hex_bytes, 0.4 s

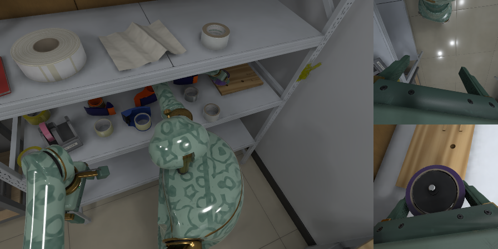R 256 850 962, 42 77 48, 73 3 -69, 100. L -254 609 168, 0 100 0, 4 0 -100, 110. Base. Camera 952, 5 82 58, 100 -6 0

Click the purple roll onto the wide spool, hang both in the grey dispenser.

46B58345A8705D18482F9800800800800800800000800800800
